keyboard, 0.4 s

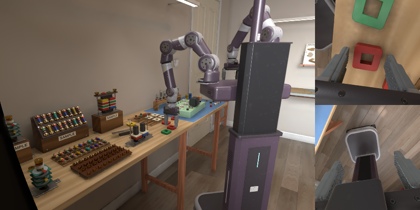R 536 195 1452, 0 100 0, 99 0 15, 94. L 92 464 1244, 0 100 0, -84 0 54, 65. Base. Camera 498, 0 26 97, 100 0 0

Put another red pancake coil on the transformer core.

L> f5 s1 i1
